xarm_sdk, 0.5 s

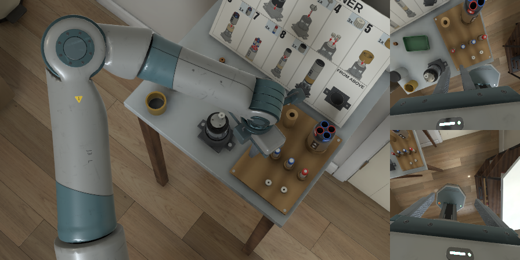R 399 -21 330, 0 0 -100, 0 -100 0, 128. L 485 386 109, 0 1 -100, 10 -100 -1, 30. Camera 202 125 1253, 16 29 -94, 87 -50 -1
right.set_servo_cartesian([398.8, -20.6, 330.1, 179.9, 0.1, 0.0])
right.set_gripper_position(850)
left.set_servo_cartesian([485.2, 385.6, 109.3, -179.2, 0.0, 5.6])
left.set_gripper_position(201)

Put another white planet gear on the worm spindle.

right.set_servo_cartesian([398.6, -20.5, 330.1, 180.0, 0.1, 0.0])
left.set_servo_cartesian([496.0, 307.4, 40.8, -180.1, 0.0, -5.1])
